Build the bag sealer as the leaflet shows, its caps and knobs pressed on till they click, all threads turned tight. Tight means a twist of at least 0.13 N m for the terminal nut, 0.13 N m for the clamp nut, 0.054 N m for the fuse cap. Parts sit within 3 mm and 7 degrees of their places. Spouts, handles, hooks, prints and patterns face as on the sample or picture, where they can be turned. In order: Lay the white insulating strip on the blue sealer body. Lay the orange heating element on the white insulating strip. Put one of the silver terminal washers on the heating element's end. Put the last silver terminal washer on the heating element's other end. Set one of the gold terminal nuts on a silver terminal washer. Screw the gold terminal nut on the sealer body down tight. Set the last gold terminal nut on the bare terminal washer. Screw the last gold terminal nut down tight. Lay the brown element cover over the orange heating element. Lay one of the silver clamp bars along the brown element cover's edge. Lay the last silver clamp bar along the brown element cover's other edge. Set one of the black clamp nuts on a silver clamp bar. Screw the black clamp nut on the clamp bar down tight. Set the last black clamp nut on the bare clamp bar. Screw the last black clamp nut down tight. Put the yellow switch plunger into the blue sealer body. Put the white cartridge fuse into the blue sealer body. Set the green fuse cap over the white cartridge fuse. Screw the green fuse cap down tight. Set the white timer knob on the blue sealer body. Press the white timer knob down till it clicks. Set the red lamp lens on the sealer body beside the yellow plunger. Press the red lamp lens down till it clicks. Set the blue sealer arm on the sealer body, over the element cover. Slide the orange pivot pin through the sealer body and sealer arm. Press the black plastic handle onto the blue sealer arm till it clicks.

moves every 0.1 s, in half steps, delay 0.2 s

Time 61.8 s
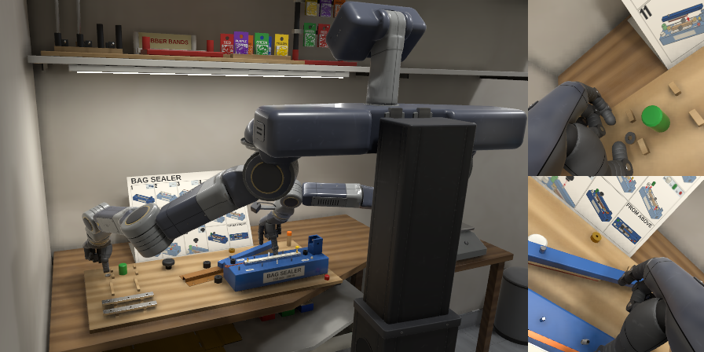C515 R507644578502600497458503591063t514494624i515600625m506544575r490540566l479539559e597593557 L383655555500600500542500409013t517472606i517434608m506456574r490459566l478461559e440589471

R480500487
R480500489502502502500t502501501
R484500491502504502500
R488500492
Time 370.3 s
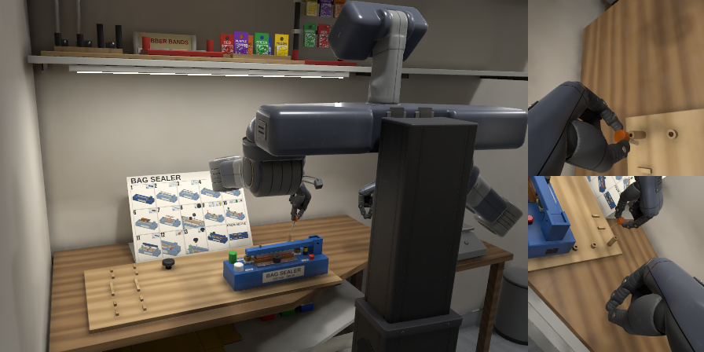C515 R591619592500600500412500547000t511546624i519554624m506544568r490541560l478540554e661593525 L533628611473596505438487422003t515466624i516439625m506456564r490459557l479460552e477570531

L522492447509522528500e506482506
L520492447509520526500e508486506
L520494445509520526500e508482506
L520494445511522526500
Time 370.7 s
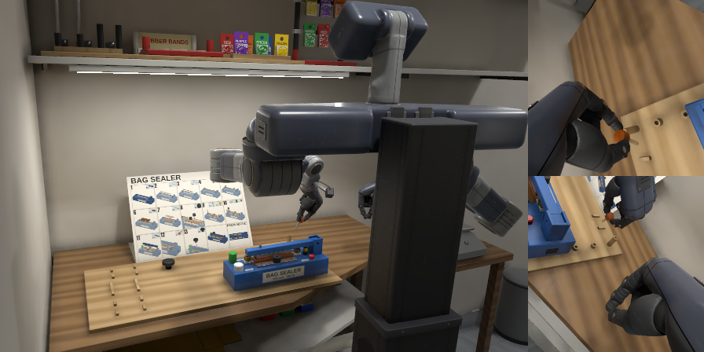C515 R591619592500600500412500547000t511546624i519554624m506544568r490541560l478540554e661593525 L538626600454588517430476433004t515466624i516439625m506455563r490458556l478458551e477565532

L520494445513522525500
L520498445513522525500
L520498447513522525500
L520498447515520525500
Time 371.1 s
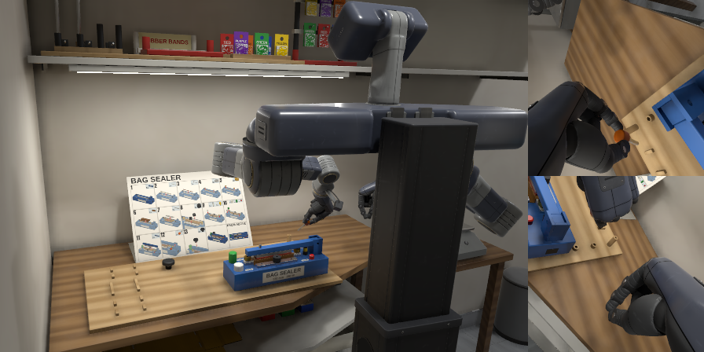C515 R591619592500600500412500547000t511546624i519554624m506544568r490541560l478540554e661593526 L542624589442575532425467442004t515466624i516439625m506455563r490458556l478458551e479562534

L518500445517520523500e528492509
L518502445517522521500e532492509
Ri500499500 L518504445519522521500e536498509
L516506445519522521500e538500509
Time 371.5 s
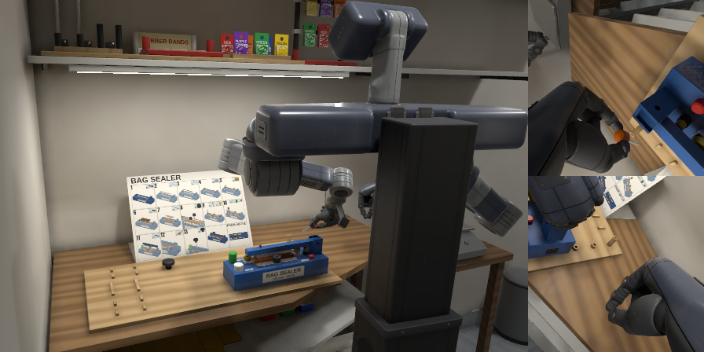C515 R591619592500600500412500547000t511546624i519554624m506544568r490541560l478540554e661593525 L546624578437558551423460450004t515466624i516439625m506455563r490458556l478458551e484560536

Rt502501499 L516508445519522521500e544506508
L516510447521520519500e550512506
L516514447523520517500e552512506
L514520448523522517500
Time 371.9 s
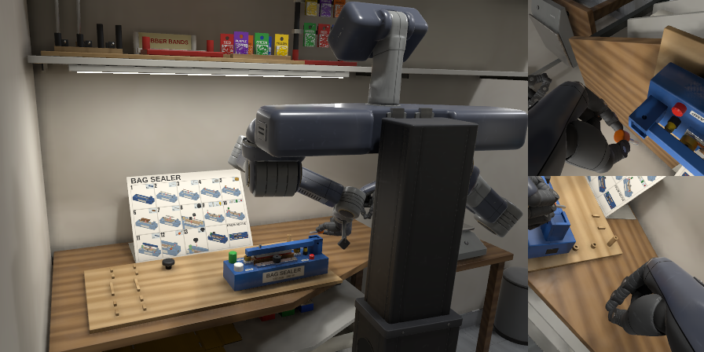C515 R591619592500600500412500547000t511546624i519554625m506544568r490541560l478540554e661593526 L550624567439539569422454458004t515466624i516439625m506455563r490458556l478458551e492560538

L512526454523522517500t503483495r500499499
L507538468523520517500
Rt502502500 L501546482523518515500
L498542492520516509500e518538491
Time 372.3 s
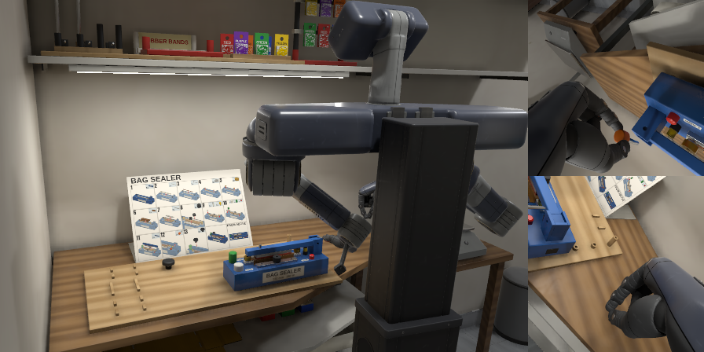C515 R591619592500600500412500547000t511545623i519554625m506544568r490541560l478540554e661593526 L554628557448518584421451462004t515466624i516439625m506455563r490458556l478458551e504564538

Ri500498499 L498530496514512507500e496536492
L496516498508506504500
L498504498502502500500
hold
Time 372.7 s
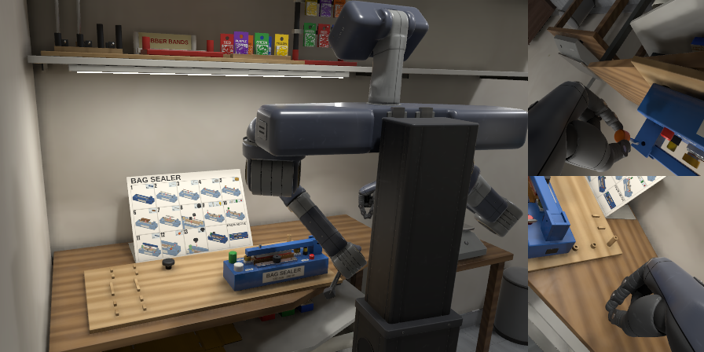C515 R591619592500600500412500547000t511546624i519554625m506544568r490541560l478540554e661593526 L555636555458501591421450464004t516466624i516439625m506455563r490457556l478458551e509573536

hold
hold
hold
L496500500
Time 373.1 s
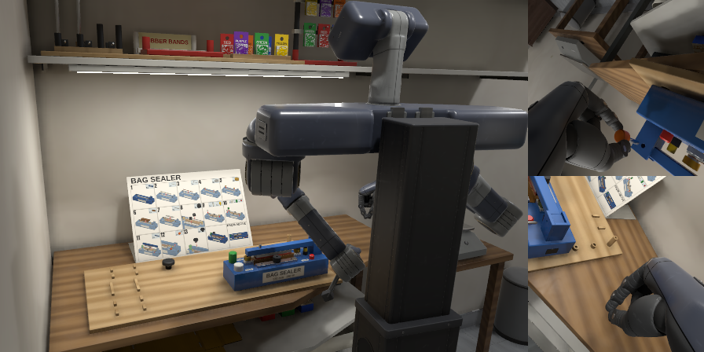C515 R591619592500600500412500547000t511546624i519554624m506544568r490541560l478540554e661593526 L555637555459500591421450465004t516466624i516439625m506455563r490457556l478458551e509574536

hold
hold
hold
Ri500499500 L496498504500502500500e486498501
L492496510500504500500e474498501
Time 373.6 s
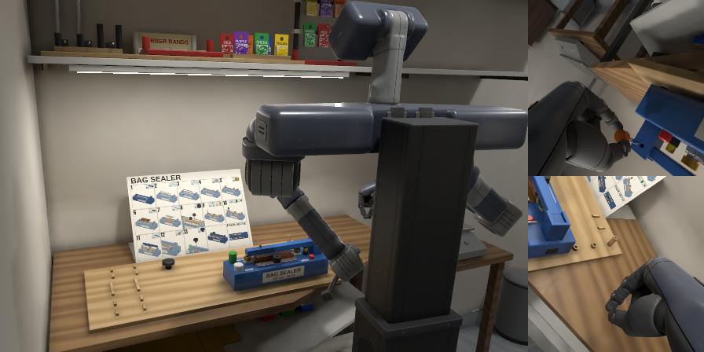C515 R591619592500600500412500547000t511546624i519554624m506544568r490541560l478540554e661593526 L555637555459500591421450465004t516466624i516439625m506455563r490457556l478458551e509574536

L490496510e472500501
L492498510500502500500e476502499
L496500508e478506497
L496498508e478506497
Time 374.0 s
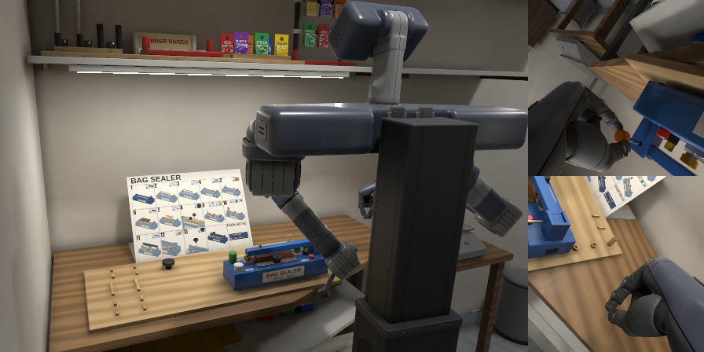C515 R591619592500600500412500547000t511546624i520554625m506544568r490541560l478540554e661593526 L553637558461500592420450466004t516466624i516439625m506455563r490457556l478458551e505574536

L496498506e480506497
L496500506e480506497
L496500504
hold
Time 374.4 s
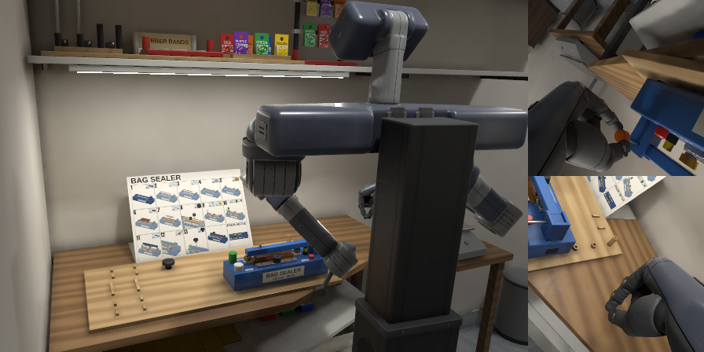C515 R591619592500600500412500547000t511546624i520554625m506544568r490541560l478540554e661593526 L553637560461501592420450467004t516466624i516439625m506455563r490457556l478458551e500575535

hold
hold
L496498504
L494498510
L492498512e484498499
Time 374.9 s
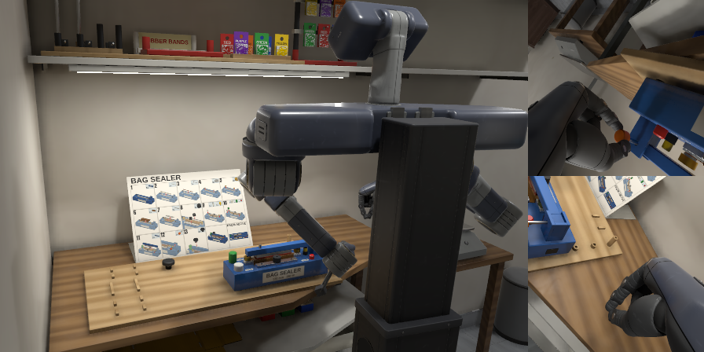C515 R591619592500600500412500547000t511546624i520554625m506544568r490541560l478540554e661593526 L552637560461501592420450467004t516466624i516439625m506455563r490457556l478458551e499576535

Ri500498499 L491498514e478504495
L491498514e478504495
L493500514e480504495
L494500512
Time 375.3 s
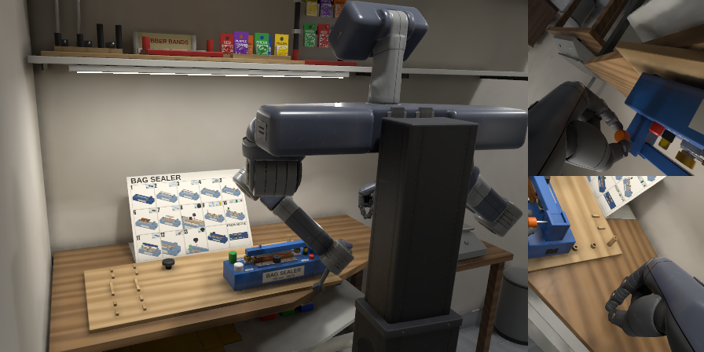C515 R591619592500600500412500547000t511546624i520554624m506544568r490541560l478540554e661593526 L551636564461500592420450466004t516466624i516439625m506455563r490457556l478458551e495576535

L494498512
L492498512
L494500512
L496498506
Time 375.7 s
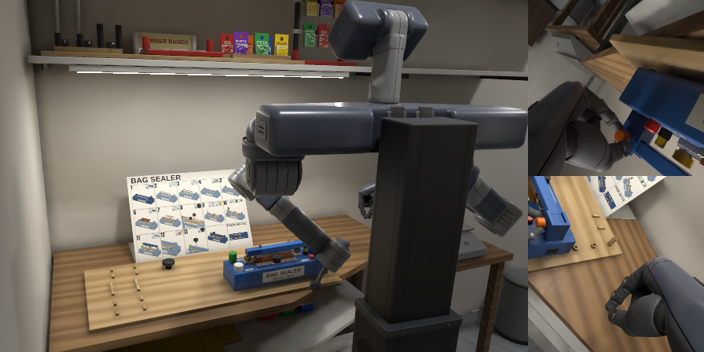C515 R591619592500600500412500547000t511546624i520554624m506544568r490541560l478540554e661593525 L549637567461500592420450466004t516466624i516439625m506455563r490457556l478458551e492576534

hold
hold
hold
Lt502491497i501508497
Lt500499500i500500501
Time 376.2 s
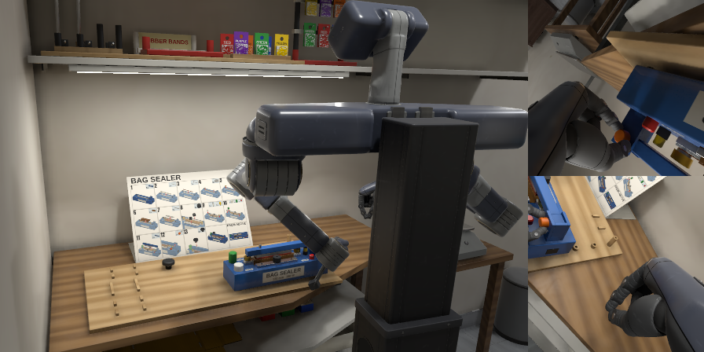C515 R591619592500600500412500547000t511546624i520554624m506544568r490541560l478540554e661593526 L549637568461501592420450467004t516466625i516439625m506455563r490457556l478458551e491575534

Lt500502500i500499500
Lt500503500i500498500
Lt500504500i500497499
L498500500t500507500i500494500m500500502r500501502l500501501
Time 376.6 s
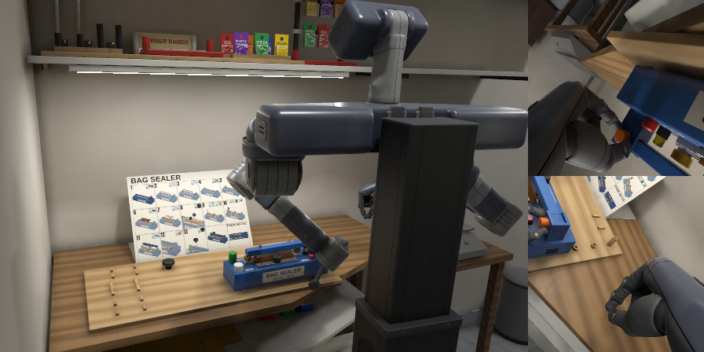C515 R591619592500600500412500547000t511546624i520554624m506544568r490541560l478540554e661593526 L549637568461501592420450467006t516468625i516437626m506455563r490457556l478458551e491575534

Lt499508500i499495500m500501507r500503503l500500503
Lt498508500i499498500m500502508r500502506l501502505
Lm500501507r500501504l500501503
Lt499500500m500500505l501503504
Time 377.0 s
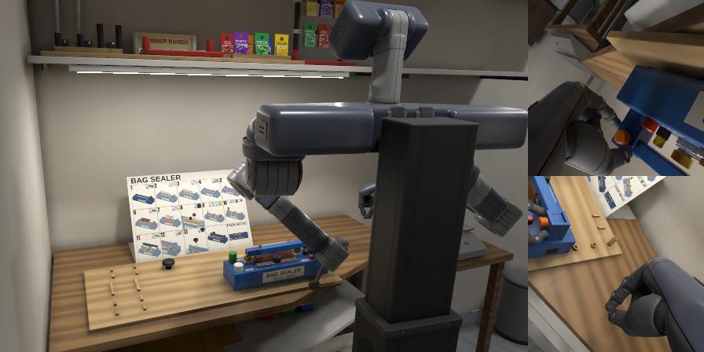C515 R591619592500600500412500547000t511546624i520554624m506544568r490541560l478540554e661593526 L549637568461500592420450466015t516474624i516432625m506456567r490459558l478459553e491575534

Lt500498500m500500502r500500502
L500498496m500499502l501501503
L500498492t500498500r500500502
L502498488r500500502
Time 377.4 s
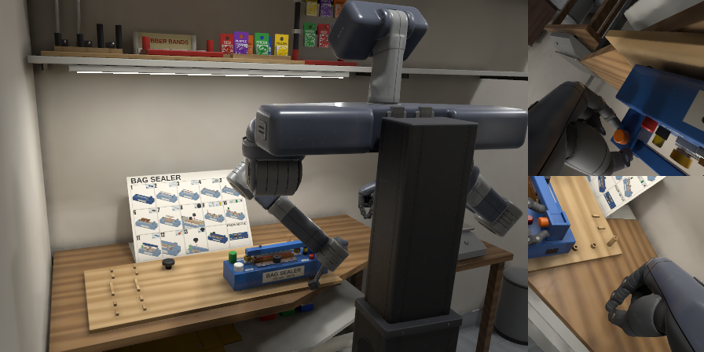C515 R591619592500600500412500547000t511546624i520554624m506544568r490541560l478540554e661593526 L549637568461500592420450467016t515475624i515432625m507457573r490460562l479462558e491575534

L507500482r500500502l500499501
L509500478r500500502
L499494476
L479486477
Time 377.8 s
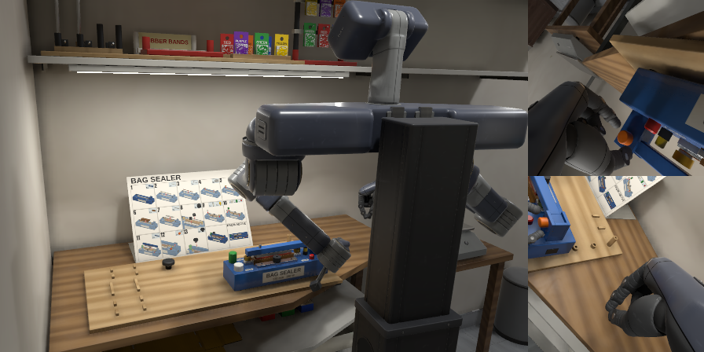C515 R591619592500600500412500547000t511546624i520554624m506544568r490541560l478540554e661593526 L550637566461500592420450467015t515474624i515432625m507456574r490460565l479461559e492576534

L471486485
L480492497
L492496506
L498498508
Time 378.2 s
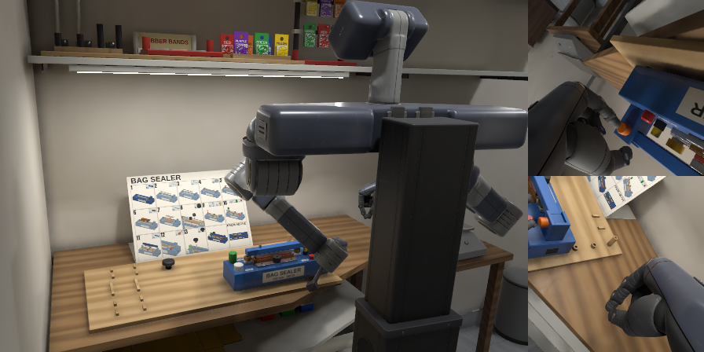C515 R591619592500600500412500547000t511546624i520554624m506544568r490541560l478540554e661593526 L546635562461501592420450467015t515474624i515432625m507456574r490460566l479461559e490575534

hold
L498498502
hold
hold
